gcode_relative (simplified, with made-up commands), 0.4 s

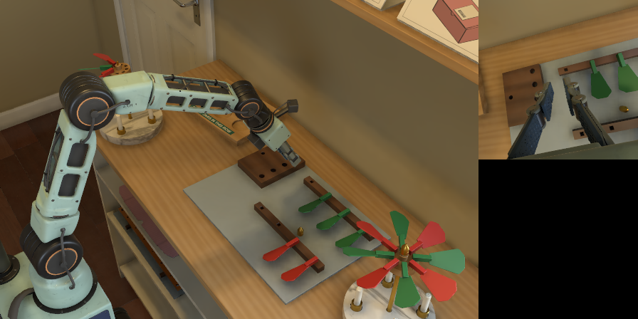R 655 -47 998, 51 1 -86, 2 -100 0, 22. Base. Camera -91 -937 2019, 41 62 -67, 83 -56 -2

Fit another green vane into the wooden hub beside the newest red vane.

G91 G1 X36.2 Y-72.2 Z-39.8 A-0.3 B-0.5 C-0.5 S22.0
